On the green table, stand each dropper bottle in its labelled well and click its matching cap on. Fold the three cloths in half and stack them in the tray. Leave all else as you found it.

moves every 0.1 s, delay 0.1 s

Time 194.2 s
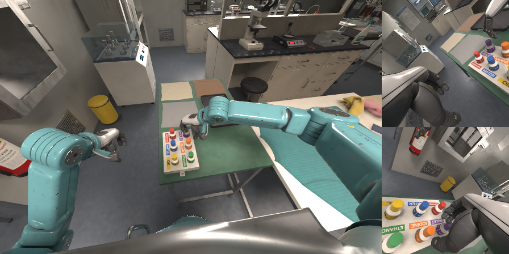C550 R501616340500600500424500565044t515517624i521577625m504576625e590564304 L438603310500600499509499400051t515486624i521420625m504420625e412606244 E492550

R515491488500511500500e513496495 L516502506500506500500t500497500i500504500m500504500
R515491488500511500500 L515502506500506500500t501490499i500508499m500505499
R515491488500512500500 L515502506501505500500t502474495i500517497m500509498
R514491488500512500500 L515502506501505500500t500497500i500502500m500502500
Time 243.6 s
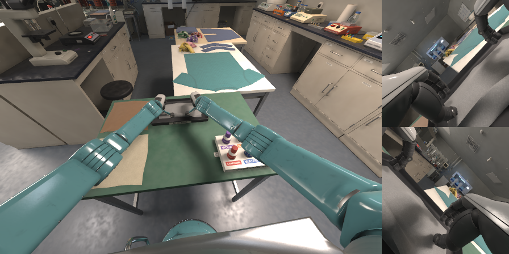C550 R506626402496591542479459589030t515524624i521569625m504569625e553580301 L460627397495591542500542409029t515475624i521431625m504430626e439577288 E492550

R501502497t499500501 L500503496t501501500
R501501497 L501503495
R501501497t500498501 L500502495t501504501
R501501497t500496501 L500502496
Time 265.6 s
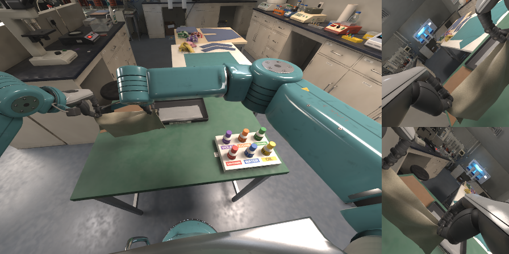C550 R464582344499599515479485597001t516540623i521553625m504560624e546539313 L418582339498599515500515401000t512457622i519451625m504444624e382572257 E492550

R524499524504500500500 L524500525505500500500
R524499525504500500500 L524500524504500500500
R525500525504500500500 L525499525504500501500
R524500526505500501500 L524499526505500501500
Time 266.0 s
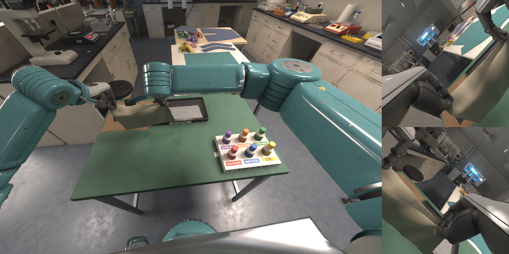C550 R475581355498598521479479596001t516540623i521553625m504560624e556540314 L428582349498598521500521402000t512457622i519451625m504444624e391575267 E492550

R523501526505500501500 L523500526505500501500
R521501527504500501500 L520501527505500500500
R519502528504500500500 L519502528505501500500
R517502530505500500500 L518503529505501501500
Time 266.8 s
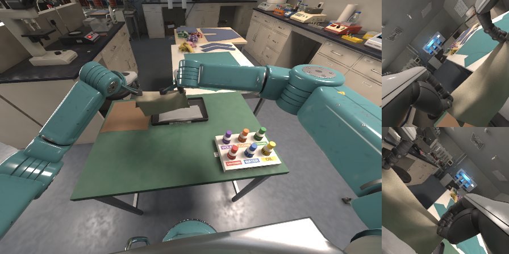C550 R491583379496594533480467592001t516540623i521553625m504560624e567542314 L444584374496595532499532405000t512457622i519451625m504444624e409575281 E492550

R516504531505500501500 L516504530505500501500
R516504531505500501500 L516504531505500500500
R515503530505500500500 L515503531505500500500
R515503529505500500500 L515503530505500500500
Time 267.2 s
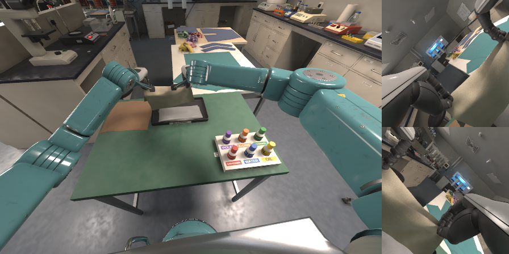C550 R498585392496592539480461590001t516540623i521553625m504560624e568545313 L451585387495592538499538408000t512457622i519451625m504444624e419572287 E492550

R514503528504500501500 L515503528505500500500
R513503526504500501500 L513503525504500500500
R511502522 L511503521504500501500
R508502517503500500500e495499500 L508502517
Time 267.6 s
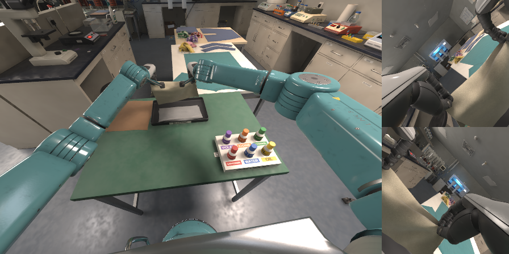C550 R504586404495590544480456587001t516540623i521553625m504560624e566547313 L457586398495590544499544410000t512457622i519451625m504444624e429568291 E492550

R506501513 L506501513502500500500
R504501509502500500500 L504500509502500500500
R503501505 L503501506
hold
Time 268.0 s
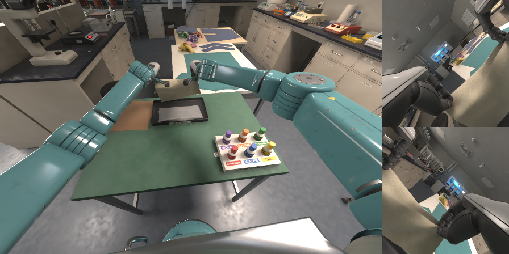C550 R506587409495588547480453586001t516540623i521553625m504560624e565547313 L459587403495588546499546411000t512457622i519451625m504444624e433565293 E492550

hold
R500500500
hold
hold
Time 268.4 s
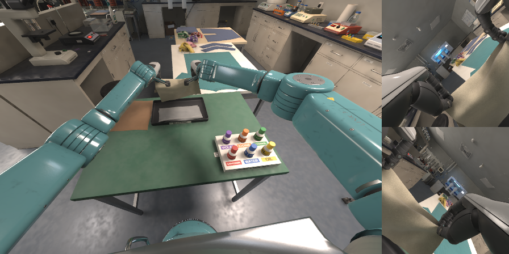C550 R506586409495588547480453586001t516540623i521553625m504560624e565547313 L459587404495588547499547412000t512457622i519451625m504444624e434565293 E492550

hold
hold
hold
hold
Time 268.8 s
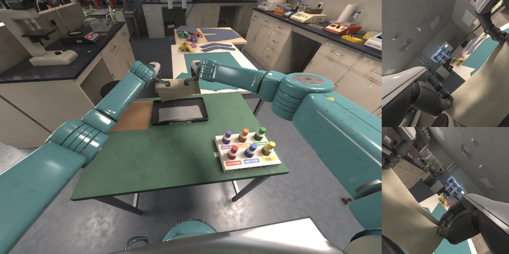C550 R506587409495588547480453586001t516540623i521553625m504560624e565547313 L459587404495588547499547412000t512457622i519451625m504444624e434565293 E492550

hold
hold
R500501501
R500503501 L500501499
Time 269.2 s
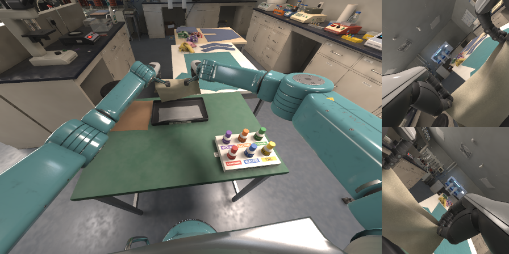C550 R506587409495588547480453586001t516540623i521553625m504560624e564547313 L459587404495588547499547412000t512457622i519451625m504444624e433565293 E492550

R500506501 L500503498
R500508501501500500500 L501504497
R499511501 L501504497
R499513501501500501500 L501505496499500500500
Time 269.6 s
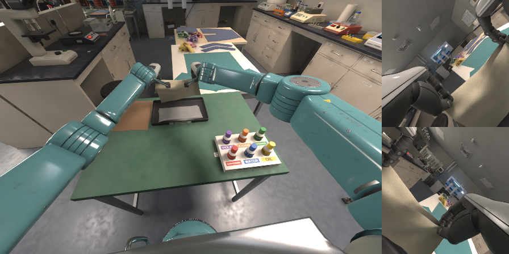C550 R506590410495588548480453586001t516540623i521553625m504560624e564549313 L460588403495588547499547412000t512457622i519451625m504444624e433566293 E492550

R499514501501500501500 L500506496
R500513502 L500506496499499499500
R499513502501499500500 L501505496
R500513502502500500500 L501506495
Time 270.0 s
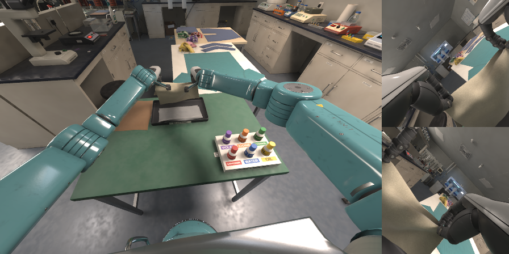C550 R506596410494587549480451585001t516540623i521553625m504560624e562553313 L460591401495589546500546411000t512457622i519451625m504444624e432568292 E492550

R499512501 L501508495499500500500
R499512500501500500500 L501509494
R499510500 L501509493499500500500
R500510500 L500510492498500500500
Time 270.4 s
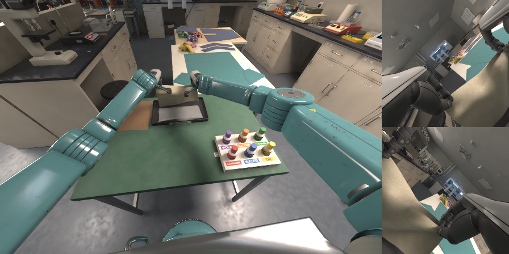C550 R506600411494586550480450584001t516540623i521553625m504560624e560556312 L460594399495589544500545410000t512457622i519451625m504444624e431571290 E492550

R500510500501500500500 L500511493
R499509500 L500511493499500500500e494505496
R499509499 L500512494498500500500
R500508498 L500511495
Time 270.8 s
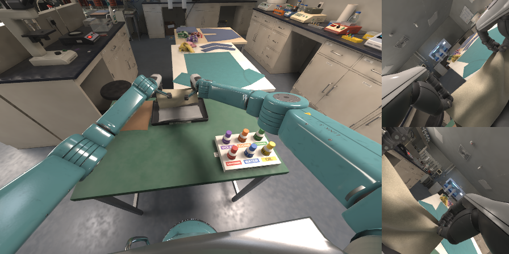C550 R505604411494586551480449584001t516540623i521553625m504560624e559559311 L460599396495590542500542409000t512457622i519451625m504444624e429574289 E492550

R501508497 L501512497
R501506496 L500513499499500500500
R501505495 L500513501
R501505495 L500512504499500499500
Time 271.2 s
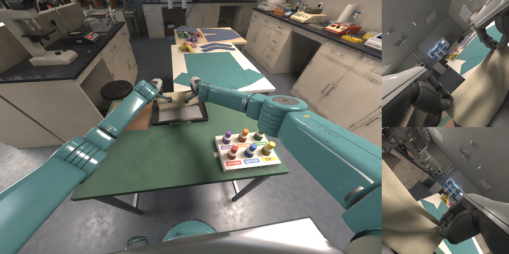C550 R506607409494586551480449584001t516540623i521553625m504560624e560560311 L460604395495591541500541409000t512457622i519451625m504444624e430575288 E492550

R501504496 L499510507
R501503497 L498508509500500500500
R500502497 L499507510
R500502497 L499506511501500500500
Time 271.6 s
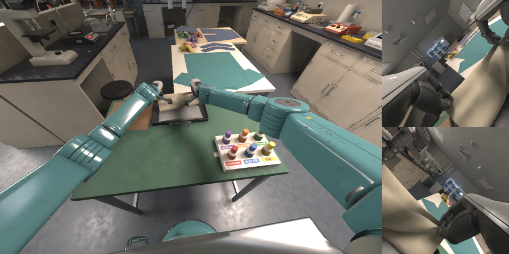C550 R506609407494586551480449584001t516540623i521553625m504560624e562561310 L460608398495591541500541409000t512457622i519451625m504444624e434573289 E492550

R501502497 L499505510
R501502497e504498501 L499505509501500500500
R500501498 L499503506
L499502503
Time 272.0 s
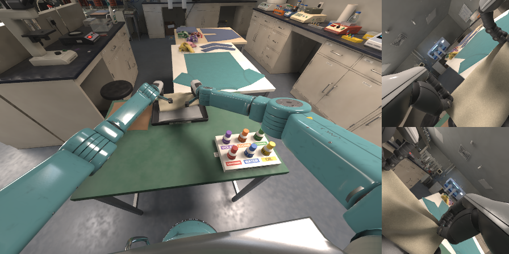C550 R506609406494586551480449584001t516540623i521553625m504560624e563561310 L459610402496591542500542409000t512457622i519451625m504444624e438570291 E492550

L499500502
L500500501
hold
hold
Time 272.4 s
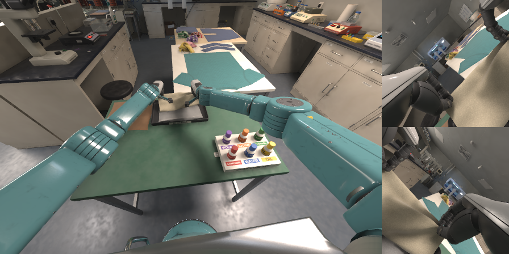C550 R506609406494586551480449584001t516540623i521553625m504560624e563561310 L459610402495591542500542409000t512457622i519451625m504444624e438569292 E492550

hold
R500501498 L500501499
R500502497 L500502497
R501504495499500500500 L500503495498500500500
R502505493 L501504493497501500500
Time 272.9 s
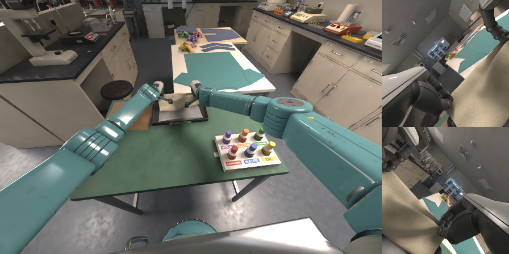C550 R506610405494586550480450584001t516540623i521553625m504560624e564561310 L459611401495591541500541409000t512457622i519451625m504444624e437571291 E492550

R502506491498500500500 L501506491497501500500
R501507489497500500500 L501507489497500500500
R501508489497500499500 L501507489496500500500
R502508489497500499500 L501507489496500500500
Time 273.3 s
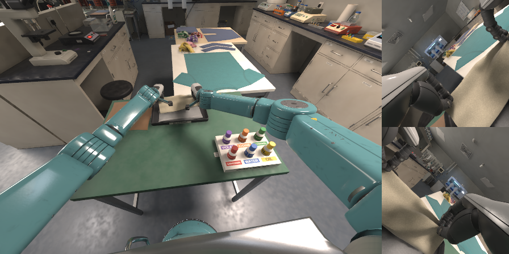C550 R507613401495588548480452586001t516540623i521553625m504560624e567562310 L460613397496593536500536407000t512457622i519451625m504444624e435574289 E492550

R502508489497500500500 L502507490496500499500
R502508489497500500500 L502507490496500499500
R502508489497500500500 L501508490496500500500
R501507489497500499500 L501508490496500500500
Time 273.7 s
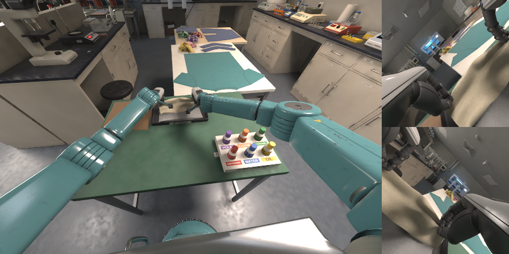C550 R508616396495590544480456588001t516540623i521553625m504560624e570564309 L460616392496595531500531405000t512457622i519451625m504444624e433577287 E492550

R501508489496500499500 L501508490496500499500
R501508489496500499500 L501508490496500499500
R502508489496500500500e505498500 L501508490496500500500
R501508489496500500500 L501507491496500500500
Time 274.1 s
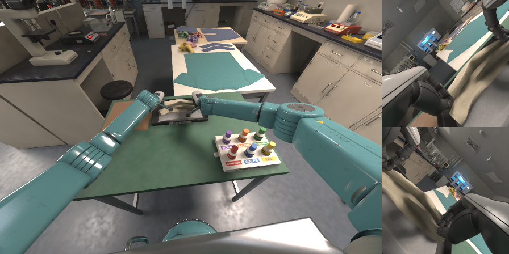C550 R508619391496592539479461590001t516540623i521553625m504560624e572564308 L461620388497597526500526403000t512457622i519451625m504444624e432579286 E492550

R501507491496500500500 L501507492496500499500
R501506492497500499500 L500507493497500499500
R501504495498500499500 L500505495498500500500
R501503497498500500500
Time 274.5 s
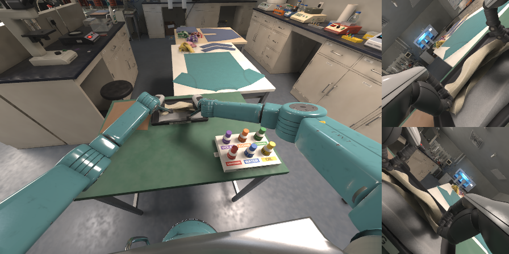C550 R508622388496594535479465591001t516540623i521553625m504560624e573564308 L461623385497598522500522402000t512457622i519451625m504444624e431580285 E492550

R500502498 L501501499499500500500
hold
hold
hold
R500498501 L500498501
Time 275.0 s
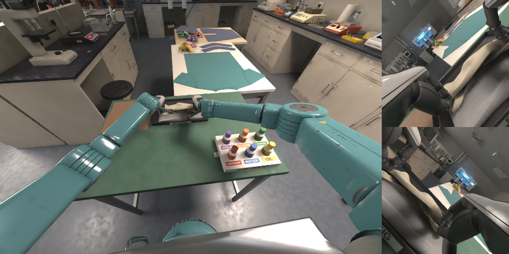C550 R508622387496594534479466592001t516540623i521553625m504560624e573564308 L461623385497598521500521402000t512457622i519451625m504444624e431580285 E492550

R499496503 L499496502501500500500
R499492506 L499492504502500500500
R499489508 L499489506502500500500
R499485511 L499485508503500500500
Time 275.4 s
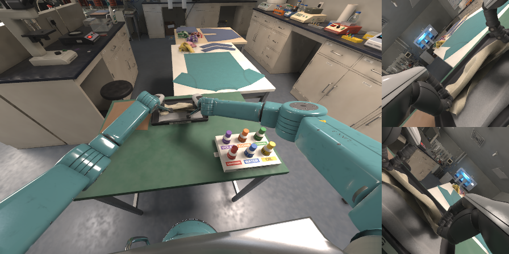C550 R508620389496594534479466592001t516540623i521553625m504560624e572562309 L461620386497597523500523403000t512457622i519451625m504444624e431579286 E492550

R499482513 L499482509503500500500
R498480515 L499479511504500501500
R497477516 L499477512505500501500
R498476513 L499476510504500500500e497489506
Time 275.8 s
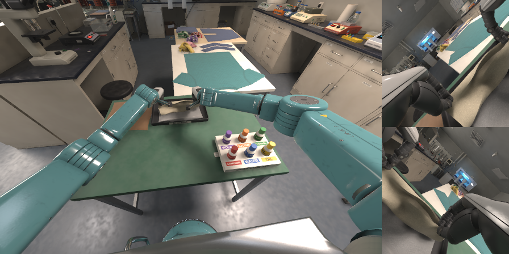C550 R507611395496594534479466592001t516540623i521553625m504560624e570558311 L461612391497596528500528404000t512457622i519451625m504444624e431576288 E492550

R499475510e497483505 L498474508503500500500
R499475506500499499500e499482504 L499473504
R499473503 L500472502
R500473500499500500500 L500472500
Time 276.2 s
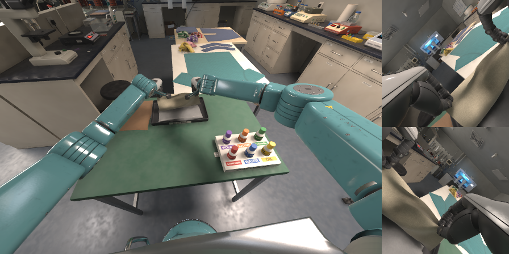C550 R507601398496594534478466592001t516540623i521553625m504560624e569551312 L460600393497595531500531405000t512457622i519451625m504444624e430571290 E492550

R500473500 L500472500
R501473501498500500500 L500471500
R500473500 L500471499
R500475498 L500474497
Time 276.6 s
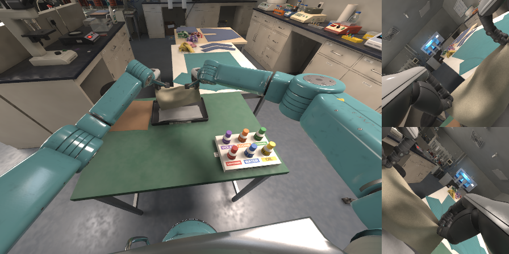C550 R507589398496595532478468592001t516540623i521553625m504560624e570545313 L460588393497595531500531405000t512457622i519451625m504444624e429567292 E492550

R499479494499500500500 L499478494
R498486488498500499500e505488500 L498485487498500500500
R497493482497500499500 L497491481497500500500
R497498478497500500500 L496497476497500500500
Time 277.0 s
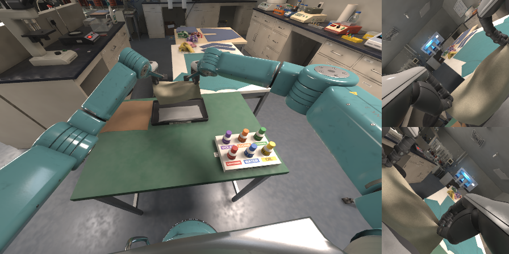C550 R506583394497595530478470593001t516540623i521553625m504560624e573541313 L459581388497596529500529404000t512457622i519451625m504444624e426566291 E492550

R496501476497500500500 L496500473496500499500
R496502475497500500500 L496500472496499499500
R496502475497500499500 L496500472496500500500e485507492
R496502475497500499500 L497500473496500500500e485506492
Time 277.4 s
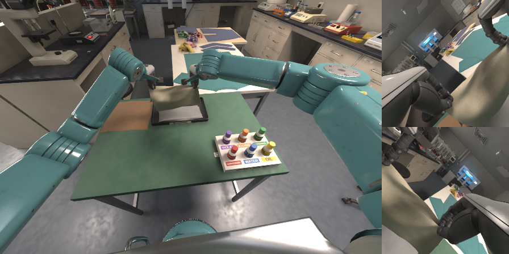C550 R505584383497597526478474594001t516540623i521553625m504560624e576541312 L458581376497597524500524403000t512457622i519451625m504444624e419571288 E492550

R496502475497500499500 L497500473496500500500
R496502475496500500500e505496499 L496500473496500499500
R496502475496500500500 L496500472496500499500
R496502475497500500500 L496500472496500500500
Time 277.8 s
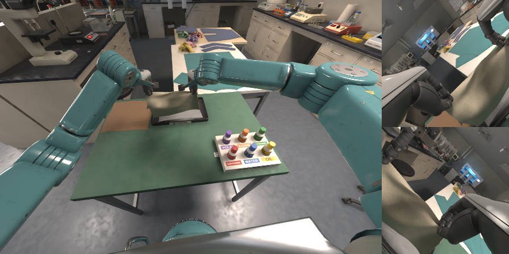C550 R503584372497598521478478595001t516540623i521553625m504560624e578540312 L456581365498598519500519402000t512457622i519451625m504444624e414574284 E492550

R496502475497500499500 L496501473496500500500
R496506478497500499500 L497504477496500499500
R497511482497500500500 L498508482496500499500
R498518488497500500500 L500514488496500500500
